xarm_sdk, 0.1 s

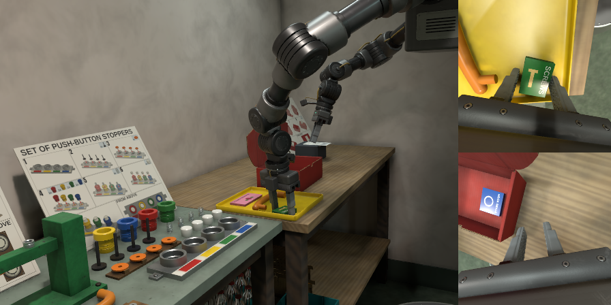R 532 -198 874, 26 26 -93, 49 -86 -10, 30. L 428 351 757, -4 -13 -99, -96 29 0, 52. Base. Camera -69 1464 1160, 51 -84 -18, -86 -51 -5
right.set_servo_cartesian([532.3, -197.9, 874.4, -173.7, -20.4, 27.6])
right.set_gripper_position(231)
left.set_servo_cartesian([428.1, 350.7, 757.3, 180.0, -8.0, -106.8])
left.set_gripper_position(398)
base.move(0.0, 0.0, 0.0)

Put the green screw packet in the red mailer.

right.set_servo_cartesian([532.2, -197.9, 874.5, -173.7, -20.4, 27.6])
left.set_servo_cartesian([428.3, 350.6, 757.1, 179.9, -8.0, -106.8])
left.set_gripper_position(383)
